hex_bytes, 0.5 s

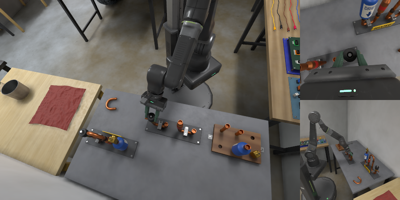R -88 649 230, -24 85 -47, -90 0 45, 39. Base. Camera 1592, -13 89 44, 99 14 0

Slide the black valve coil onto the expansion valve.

7A180188C7FB7D67FDFEF800800800
